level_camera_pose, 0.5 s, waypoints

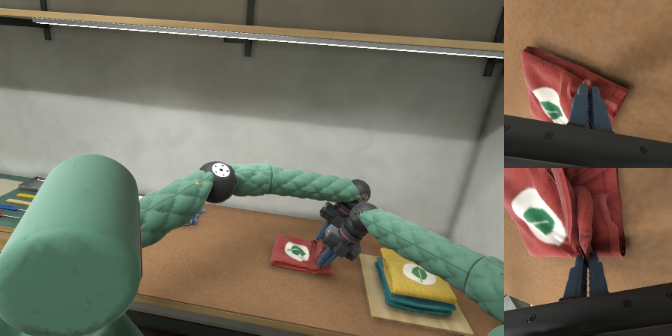R 269 634 895, -45 88 15, 87 47 -15, 5. L 290 632 1038, -48 88 -1, 87 47 -18, 4. Base. Camera 680, 3 35 94, 100 -7 0
R567659474455588515587547485005 L573658510452588499587547482004 B500500500

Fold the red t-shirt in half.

R569659473455588515587547485003 L575659510452588499586547482002
